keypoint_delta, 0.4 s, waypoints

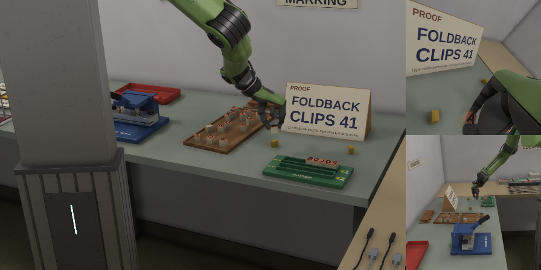R 173 717 1656, 5 100 -2, 100 -5 7, 9, tips 15 30 124, 15 62 125, 7 45 63, -10 43 56. Base. Camera 813, -3 41 91, 100 6 0

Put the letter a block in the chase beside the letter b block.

R500500499509499501492500500t500510498i501490497m500500500r500500500 B500500468
